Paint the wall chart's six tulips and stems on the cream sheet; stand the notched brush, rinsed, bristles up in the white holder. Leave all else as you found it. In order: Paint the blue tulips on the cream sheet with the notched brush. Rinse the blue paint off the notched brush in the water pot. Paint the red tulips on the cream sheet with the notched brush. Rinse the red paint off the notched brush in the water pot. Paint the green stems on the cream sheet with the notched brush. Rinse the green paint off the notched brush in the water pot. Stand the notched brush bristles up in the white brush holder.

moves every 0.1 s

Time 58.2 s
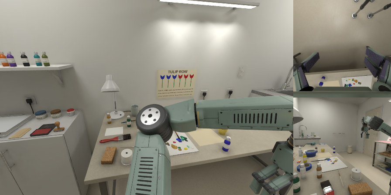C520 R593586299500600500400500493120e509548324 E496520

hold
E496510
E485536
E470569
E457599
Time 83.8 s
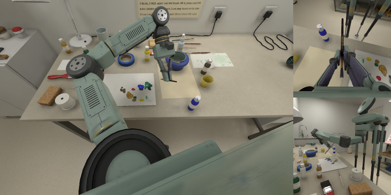C558 R528601343518572433403500475008e449573325 E480557

R507510503501519501500e525433508
R504510505503516500500e524459507
R503518503502511500500e515492506
R501521501501504500500e506505504
R501514500500501500500
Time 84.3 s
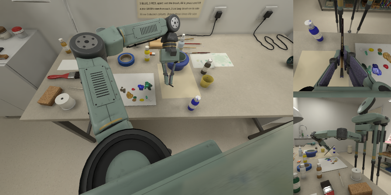C558 R530609345504574432400500495008e458557329 E480557

hold
hold
hold
R499506500
R499511500
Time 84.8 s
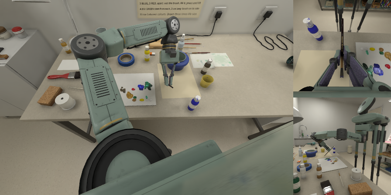C558 R530611345504574432400500495008e458558329 E480557

R500512500
R500508500
R500504500
R500500500
R500494500
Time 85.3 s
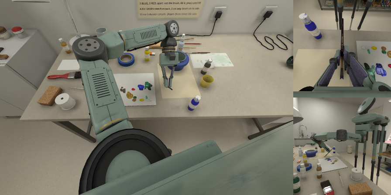C558 R530613345503574432400500495008e458560329 E480557

R501488500
R505488500
R510492500
R513497500
R512502501
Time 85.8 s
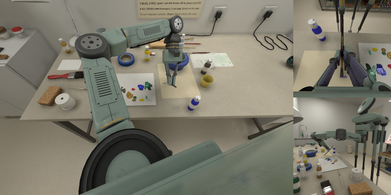C558 R534609345503574432400500495008e461558330 E480557

R507507501
R502510500
R500510500
R500508500e500500500
R500504500
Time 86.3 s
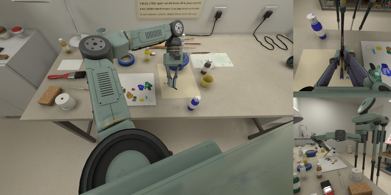C558 R535614345504574432400500494008e462560331 E480557

R500500500
R500494500
R501488500
R505488500
R510492500
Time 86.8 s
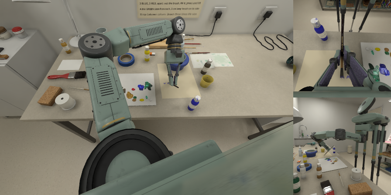C558 R536610345504574433400500494008e463559331 E480557

R513497501
R512502501
R507507500
R502510500
R500510500
